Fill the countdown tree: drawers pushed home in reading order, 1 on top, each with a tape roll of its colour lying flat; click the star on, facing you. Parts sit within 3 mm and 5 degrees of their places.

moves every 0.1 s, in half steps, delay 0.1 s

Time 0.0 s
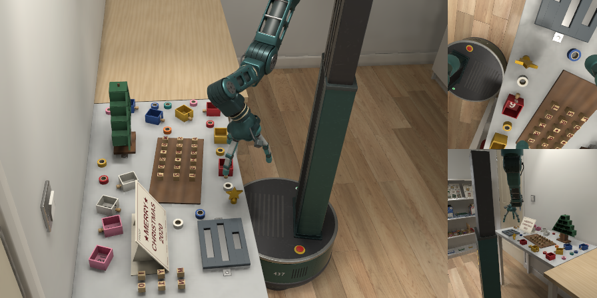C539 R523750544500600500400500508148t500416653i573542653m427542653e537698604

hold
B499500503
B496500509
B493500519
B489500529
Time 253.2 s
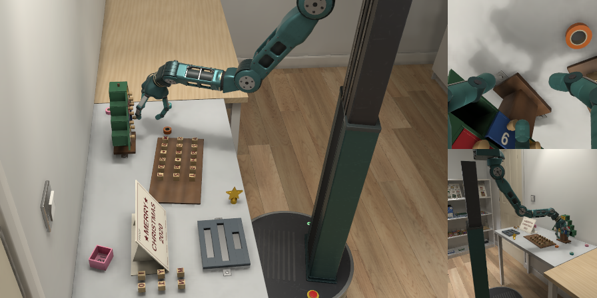C539 R437777634467594496544511411070t500457653i537521653m462522653e528716607

R494500499
hold
hold
hold
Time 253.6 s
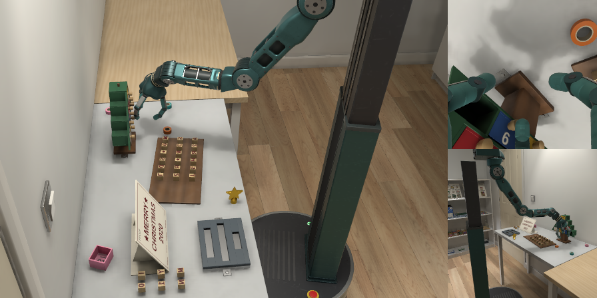C539 R436777634467594496545511411069t500457653i537521653m464521652e527715607

R511500502m499501500
R526498506t500503500i497498500m502499500
R546498519498506501500t500505500i495497500m504498500
R556494536494514502500t500505500
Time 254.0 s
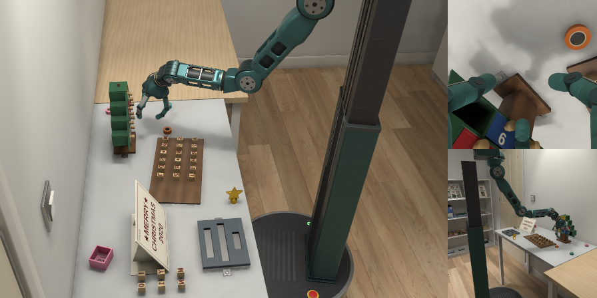C539 R440777635467594496544512411066t500459653i536521653m464521652e530717607

R565490559488526504500t500505500i495497500m504497500
R568484579486536505500t500505500i496498500m504497500
R569482591485540506500t500502499i497498499m503498499
R568482594484542509500t500506499i492496498m508496498
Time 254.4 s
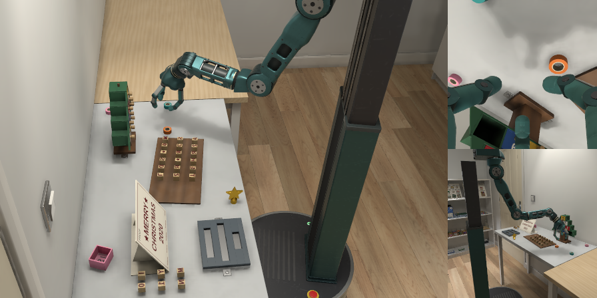C539 R454774649462593495524505403054t500465653i530517653m469518652e540722609

R567480595484544509500t500502500i498499500m502499500
R566480593486544508500t500505499i494497499m505497499
R567478595486542508500t500498501i503502501m498501501
R567478595484542509500
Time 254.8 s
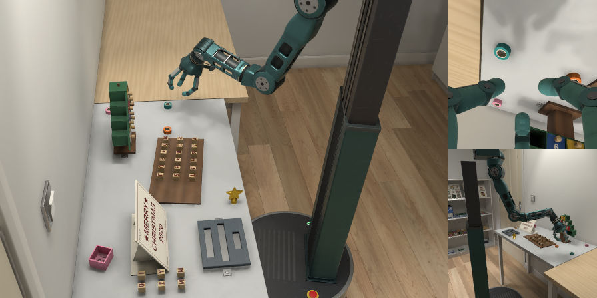C539 R468770669455589498492494401043t500469652i525514652m474515651e546723614

R565476596485544511500
R564476594488542511500
R564478592488542511500
R562478586487540509500
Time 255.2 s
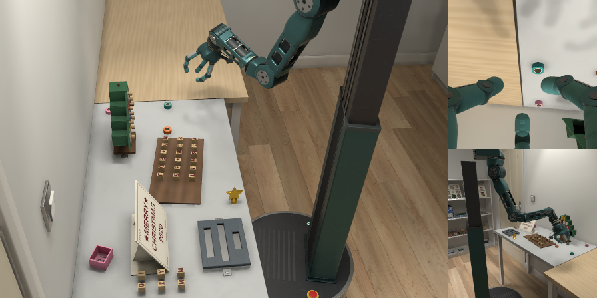C539 R482765690447585504463481409050t500467653i529517652m472516652e549722622

R554480577489536508500
R543484563493528508500
R525492534496516505500
R508496511
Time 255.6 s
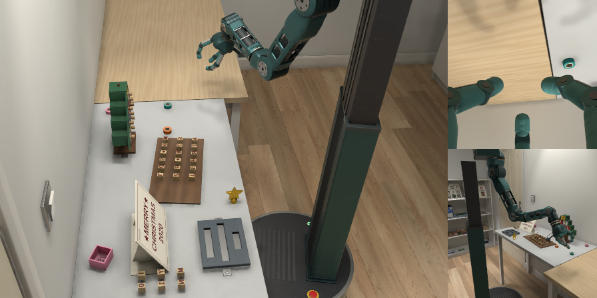C539 R492761705443582511444472422050t500467653i529517652m472516652e550720630

hold
hold
hold
hold
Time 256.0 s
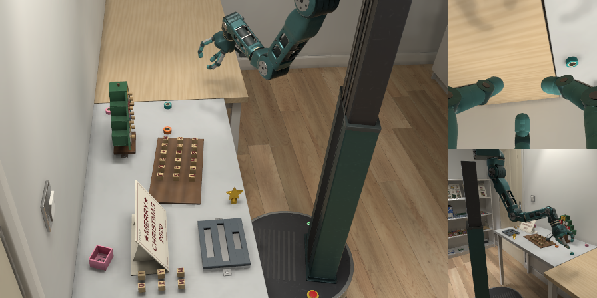C539 R493760705443582511443471423050t500467653i529517652m472516652e550719631

B504500503
B514500512
B529501524
B542501536
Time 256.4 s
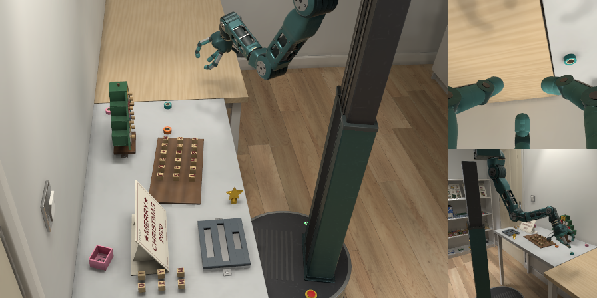C539 R488760704443581510445471421050t500467653i529517652m472516652e548719630

R486506497 B552502543
B558503548
B559503549
B555502544
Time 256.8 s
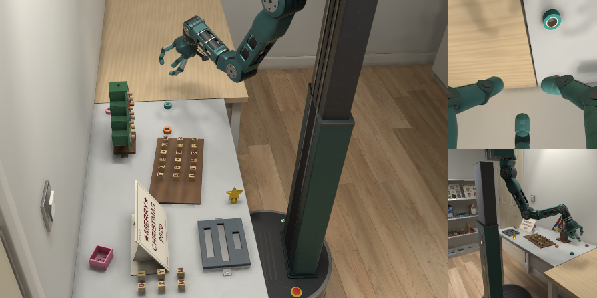C539 R450761689443582502456471415050t500467653i529517652m472516652e523719625

B546502537
B534501528
B520500516
R508496503
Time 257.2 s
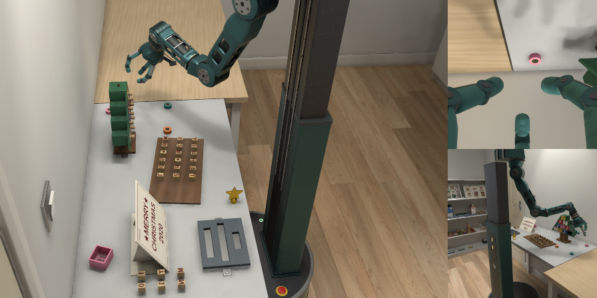C539 R423761674443582497465472411050t500467653i529517652m472516652e500719617

hold
hold
hold
hold
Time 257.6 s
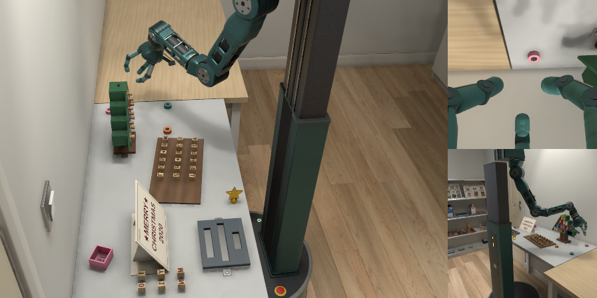C539 R423760674442582496465471411050t500467653i529517652m472516652e498719617

hold
hold
hold
hold
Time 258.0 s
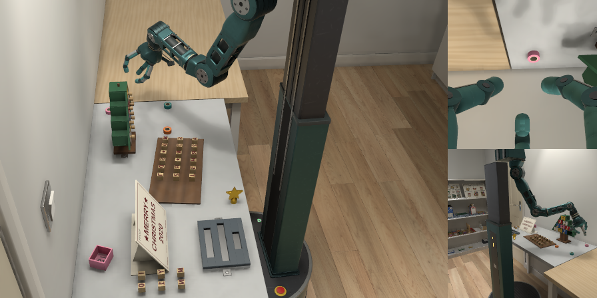C539 R422761674443582496465472411050t500467653i529517652m472516652e498719617

R500502500
R497516499e500514500
R497532499e500532500
R500546500e502544499
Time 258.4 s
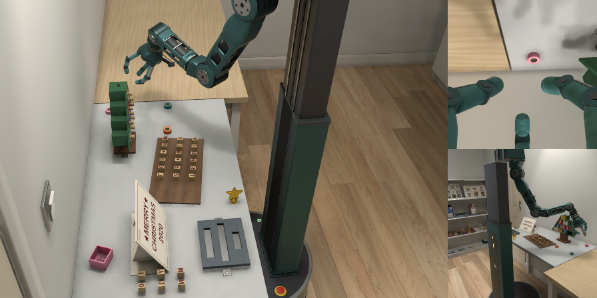C539 R423763674442582496465471411050t500467653i529517652m472516652e498720617

R503552501e502544499
R503548501e502542499
R500540500e500540500
R499538498e500540500
